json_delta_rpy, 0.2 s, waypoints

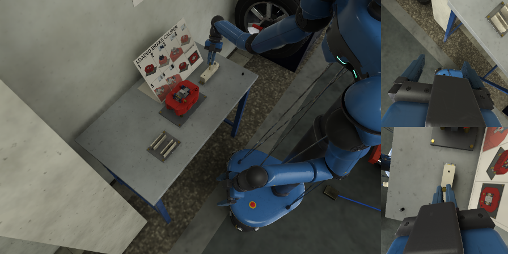R 387 -545 105, 15 48 -87, 96 -29 0, 11. L 369 250 203, 48 0 -88, 0 -100 0, 94. Base. Camera 471 532 1274, 2 -48 -88, -100 -1 -2

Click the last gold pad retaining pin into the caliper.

{"right": {"position": {"x": 0.1, "y": -0.1, "z": 17.2}, "grip": 0.00}, "left": {"position": {"x": 0.0, "y": -0.1, "z": 0.1}}, "base": {"forward": 0.1, "left": -0.1, "turn_left": 0.0}}
